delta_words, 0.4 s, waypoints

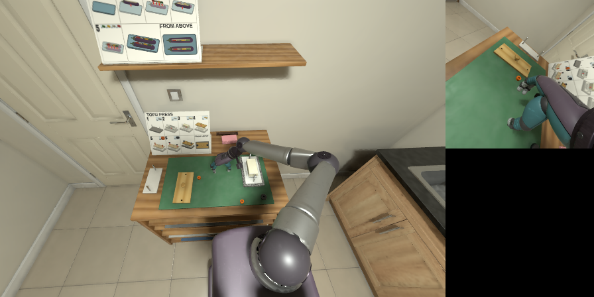R -6 823 510, 1 100 -1, -100 1 -3, 66, tips 15 6 125, 24 88 126, 6 87 125, -10 41 66, -22 39 59. Base. Camera 930, 0 77 63, 100 0 0

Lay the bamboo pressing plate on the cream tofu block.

R left 155 down 12 near 41 cw 1 tipleft 1 open 1t500499500i500501500m500500500l500500500
